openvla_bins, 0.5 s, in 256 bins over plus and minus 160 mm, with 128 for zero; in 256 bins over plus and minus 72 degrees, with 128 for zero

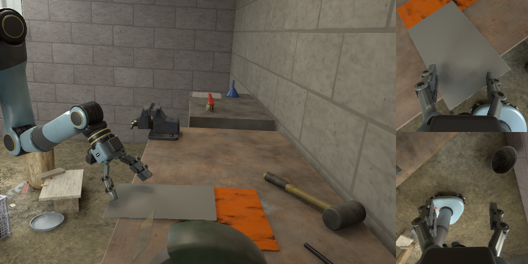R -414 292 444, -7 95 31, -49 23 -84, 104. L -176 150 852, 53 85 -1, -58 35 -74, 96. Camera 433, 5 -95 -30

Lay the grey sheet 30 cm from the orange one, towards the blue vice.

128 128 128 128 128 128 255 91 130 141 154 179 102 154
